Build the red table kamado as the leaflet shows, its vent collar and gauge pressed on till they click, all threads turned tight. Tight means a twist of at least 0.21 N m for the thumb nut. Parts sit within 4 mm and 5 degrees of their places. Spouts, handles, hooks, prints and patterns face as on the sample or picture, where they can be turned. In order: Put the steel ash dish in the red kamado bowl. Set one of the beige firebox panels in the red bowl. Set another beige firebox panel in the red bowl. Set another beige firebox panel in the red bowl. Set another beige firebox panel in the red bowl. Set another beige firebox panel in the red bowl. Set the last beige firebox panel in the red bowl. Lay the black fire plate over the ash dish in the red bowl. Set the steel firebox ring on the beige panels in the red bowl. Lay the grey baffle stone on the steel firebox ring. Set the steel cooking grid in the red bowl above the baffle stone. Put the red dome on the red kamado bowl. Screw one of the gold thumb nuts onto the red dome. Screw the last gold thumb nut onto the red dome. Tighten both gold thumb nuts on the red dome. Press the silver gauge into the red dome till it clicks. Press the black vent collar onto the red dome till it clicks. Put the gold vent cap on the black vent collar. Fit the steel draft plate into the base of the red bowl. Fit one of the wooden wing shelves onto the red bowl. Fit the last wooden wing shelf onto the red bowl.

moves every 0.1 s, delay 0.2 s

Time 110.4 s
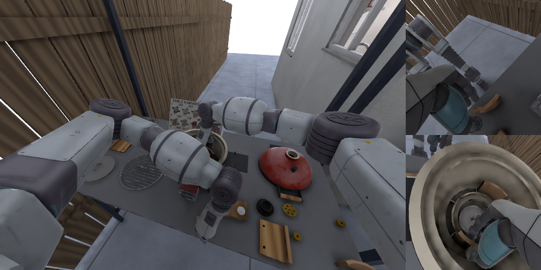C541 R511643383533591526429542443010t522542653i534571654m509572653e587556314 L510651297518594527552467579032t521468653i534416654m509416654e422563350 E516541

hold
Rt501511497i499495498m499494497 L496505503
Rt500504499i500498499m500498499 L493511505
Rt500499500i500501500m500501500 L491516506500501500500
R501500501 L491519507
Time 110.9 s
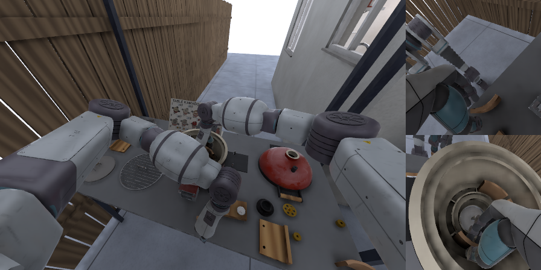C541 R511643383533590527430543443010t521541653i534571654m509572653e587556314 L508653298518594527552467579032t521468653i534416654m509416654e422564349 E516541

Ri500501500m500501500 L494519505
R500499500t500500499i500501500m500501500e499495501 L497518501
R500492500t500498500i500503500m500503500 L499515500
R499482499t500497500i500504500m500504500 L500513500t500497500i500501500m500501500
R496473495 Lt500494500i500504500m500505500
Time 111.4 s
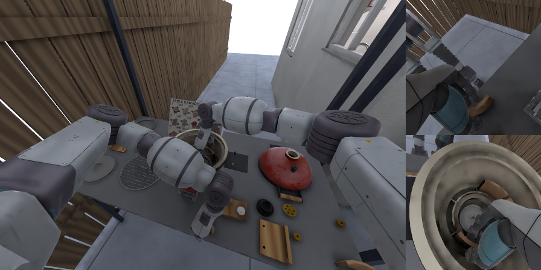C541 R511642383534590527430543444015t521539653i534573654m509575653e587555314 L505663300518594527553467578032t521468653i534416654m509416654e418568347 E516541

R494466489i500503500m500501500 L500502500
R504462482499498500500t500496500i500506501m500504501e517477495 Lt500496500i500504500m500505500
R517463476499496500500t500496500i500507501m500506501e529475490 Lt500496500i500504500m500505500
R527465473499496501500e537478485 Li500504500m500505500
R532469471499496501500i500503500e540483482 Lt500496500i500504500m500505500
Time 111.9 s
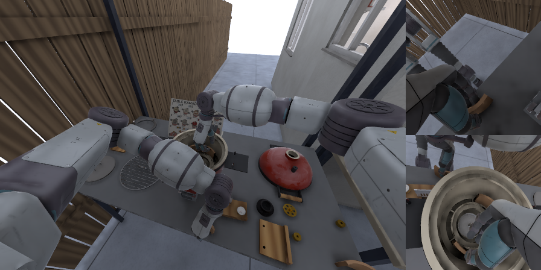C541 R512626378533590528431543442025t521534653i534580654m509580654e592547313 L506665300518594527553467578021t521462653i534421654m509421654e418570347 E516541

R534469472499495501500m500501500e540483479 Lt500496500i500504500m500505500
R534471472498495500500e537484478 Lt500501500i500502500m500499500
R534470472498495500500e536484476 Lt501495498i499502499m500502498
R534473470498495500500e536486474 Lt501488496i499505498m499505497
R537477469498495500500e537489471 Lt502482495i499507498m499508497
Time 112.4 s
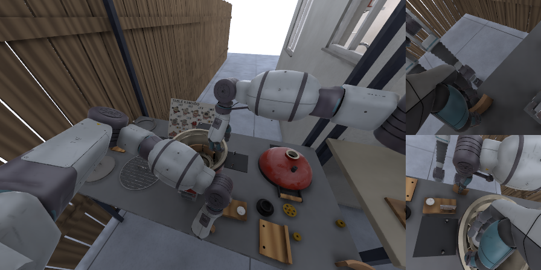C541 R528608362529591530436542436031t521532653i534584655m509584654e612536303 L505665300518594527553467578014t521460653i534425655m509425655e418570347 E516541

R539482468498495501500e538492468 Lt502485495i499507498
R540489467498495501500e537495466
R540495466498494500500e536499464 Lm500508497
R540502466499494500500e533502463 Lt501487496i499508497
R540509466498494500500e533506461
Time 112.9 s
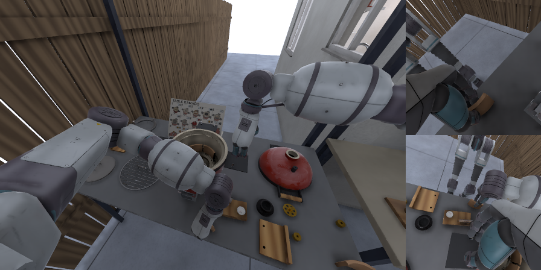C541 R547599345525592531442540429031t521532653i534584655m509584654e632530286 L505665300518595527553467578009t522456652i534425654m509426654e418570347 E516541

R540516466498495500500e530509461
R538520468498495500500e528510460
R537522469498495500500e525511460
R536523469499495500500e523511459
R536525469499495500500e521512459
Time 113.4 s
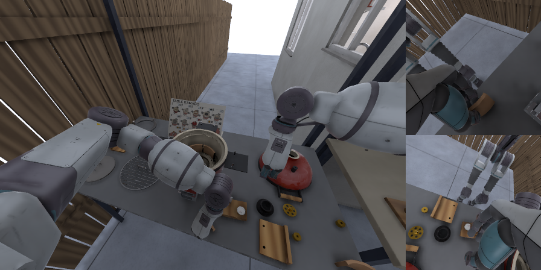C541 R568605327520592533450538422031t521532653i534584655m509584654e649534264 L505665300518594527553467578009t522456652i534426654m510427654e418570347 E516541

R536524470499495500500e519510458
R536524469498496500500e517509457
R536524469499496500500e514508457
R536524469499495500500
R536524469499495500500
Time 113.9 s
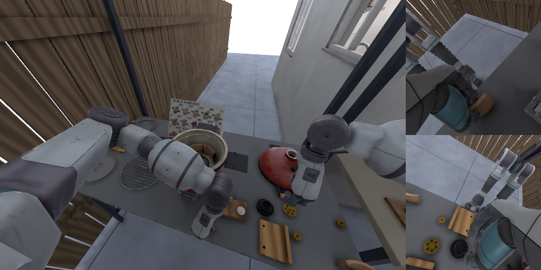C541 R587619309516593533457537418031t521532653i534584655m509584654e660540241 L505665300518594527553467578009t522456652i534426654m510427654e418570347 E516541

R536524470499495500500
R535524470499495499500
R535524469499495499500
R536523470499495500500e503500458
R536523470499496500500
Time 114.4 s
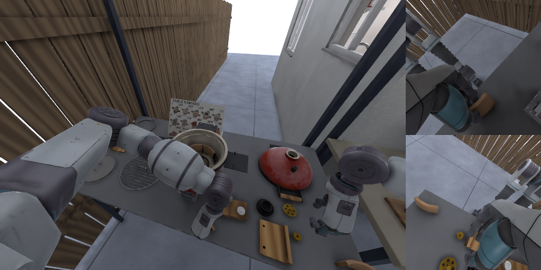C541 R606632292513593533465536413031t521532653i534584655m509584654e666544215 L505665300518594527553467578009t522456652i534426654m510427654e418570347 E516541

R535523470499496500500
R535524469498495499500
R536523470499495499500
R532522472499496500500
R527519475499496500500
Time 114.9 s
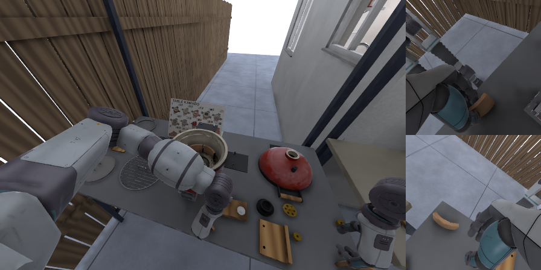C541 R625644276509594532473534410031t521532653i534584655m509584654e666545193 L505665300518594527553467578009t522456652i534426654m510427654e418570347 E516541

R521514482
R514509488499498499500
R507504495
hold
R500500500
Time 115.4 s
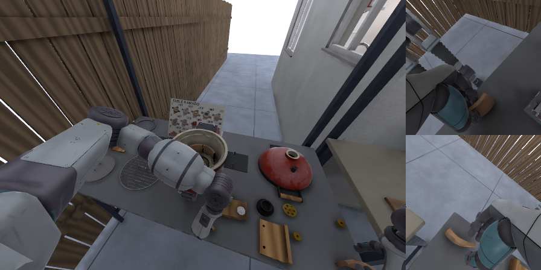C541 R636652265507595532479533408031t521532653i534584655m509584654e664544180 L505665300518594527553467578009t522456652i534426654m510427654e418570347 E516541

Lm499508496
L500499500
L500492500
L500483500500499500500
L501475500500494500500e496485502
L500471501500489500500e493484502
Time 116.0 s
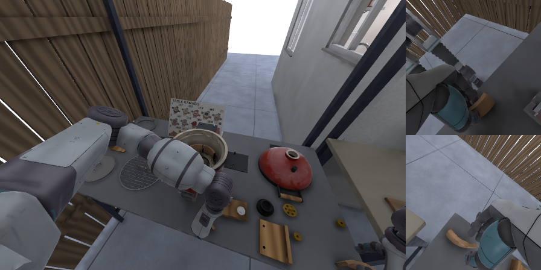C541 R636652265508595532479532408031t521532653i534584655m509584654e664544179 L505663300518594527552467578009t522456652i534426654m509427654e418569347 E516541

L501472503501485500500e490487500
L500478502500482500500e489493498
L501481503500481500500e488493498
L500483503500481500500e489494498
L501481504501481500500e489492498
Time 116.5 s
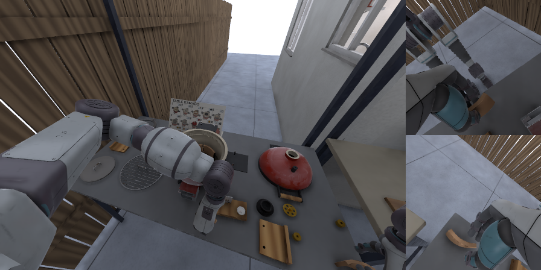C541 R636653265508595532479532408031t521532653i534584655m509584654e664544179 L505649301511594532531467589009t522456652i534426654m509427654e413562347 E516541

L501482503501481500500e489493497
L501482503501481500500e489493497
L501483503501481500500e489493498
L501483503500482499500e489493497
L501482503500482500500
